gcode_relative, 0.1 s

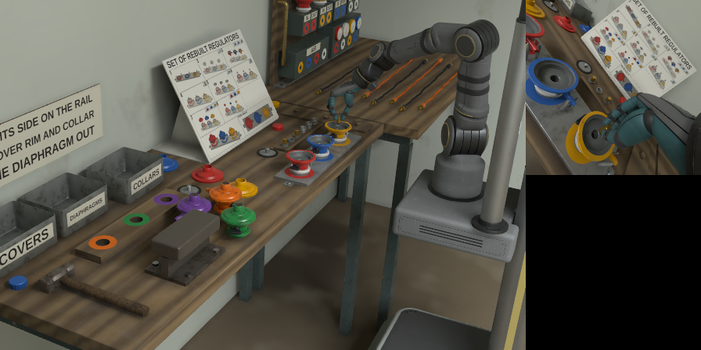R 429 -61 87, 0 0 -100, 99 15 0, 5, tips 13 30 104, 20 47 105, 4 48 105. Base. Camera -238 1887 850, 38 -82 -42, -90 -44 4

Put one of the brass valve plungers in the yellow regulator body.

G91 G1 X0.5 Y-0.2 Z-1.1 A0.0 B0.0 C0.0 S0.0
